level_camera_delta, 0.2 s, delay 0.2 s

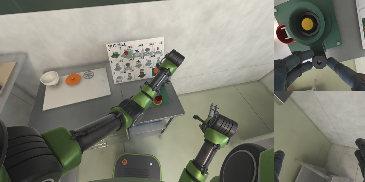R 413 671 257, 42 62 66, 34 -78 52, 126, tips 0 -75 146, 12 74 147, -12 74 147. L 198 642 515, -2 100 -6, 19 7 98, 23, tips 0 22 145, 12 -19 146, -12 -19 145. Base. Camera 778, 0 84 55, 100 0 0

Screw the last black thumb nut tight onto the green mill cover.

R500500500t500500500i500500500m500500500 L500500501501383499502t500503501i500501501m500501501 B500500500
